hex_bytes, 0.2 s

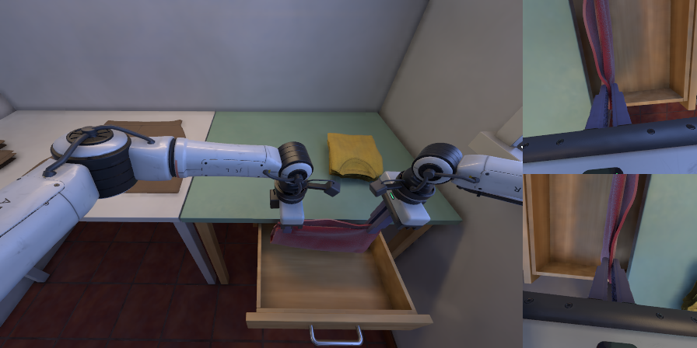R 308 507 296, -5 100 7, 1 -7 100, 8. L 71 507 298, 5 100 8, -1 8 -100, 8. Base. Head 3 45. Camera 1361, 0 71 71, 100 0 0

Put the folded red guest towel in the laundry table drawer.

7F57E48C57E48027FDF217F78218C381F7FF7FFF8E800800800800800
